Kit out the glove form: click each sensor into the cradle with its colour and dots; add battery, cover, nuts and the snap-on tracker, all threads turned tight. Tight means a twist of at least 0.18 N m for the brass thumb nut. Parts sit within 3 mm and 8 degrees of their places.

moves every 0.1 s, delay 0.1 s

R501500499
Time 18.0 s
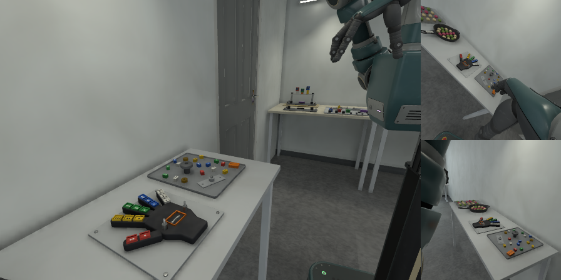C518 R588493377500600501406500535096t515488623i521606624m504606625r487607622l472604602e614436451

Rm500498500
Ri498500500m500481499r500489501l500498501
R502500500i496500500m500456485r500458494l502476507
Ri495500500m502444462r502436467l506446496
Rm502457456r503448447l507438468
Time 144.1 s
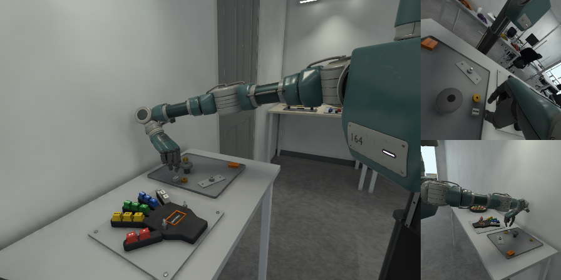C518 R461585426507600494578491438007t515531624i516563626m506543574r490540566l479539559e514522429

R502511503502484500500
R501509501502491500500
R502506499501496500500
hold
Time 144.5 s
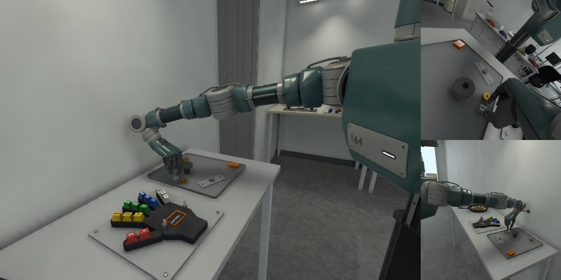C518 R461590428508600497591491460007t515531624i516563626m506543574r490540566l479539559e510523422

hold
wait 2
R503499498
hold
hold
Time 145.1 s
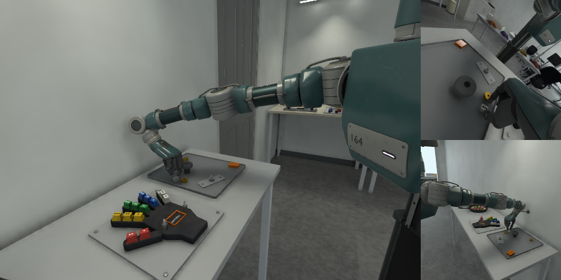C518 R461591428508600497592492461007t515531624i516563626m506543574r490540566l479539559e510523422

R503505498
R504511498
R503511498
R502506498501500501500
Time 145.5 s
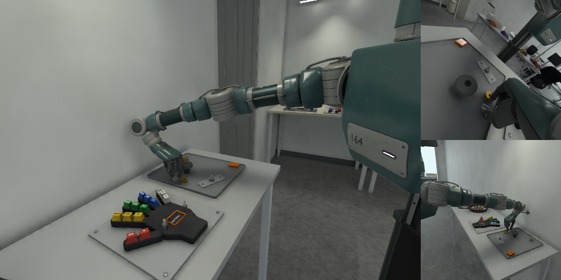C518 R462594428508600497591492460007t515531624i516563626m506543574r490540566l479539559e510525421

hold
hold
hold
Rt500503500i500496500
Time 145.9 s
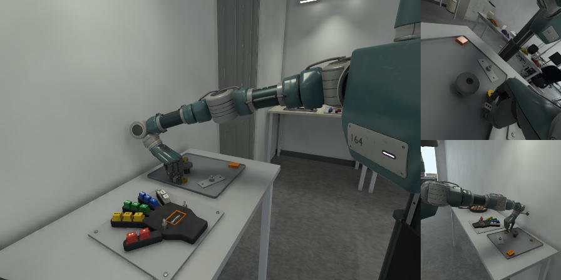C518 R462595428507600498592493460007t515531624i516563626m506543574r490540566l479539559e510526421

Rt500505500i500494500
Rt500505500i500494500
Rt500501500i500497499
Rt500505498i501493497m500500499r500500499l500500499
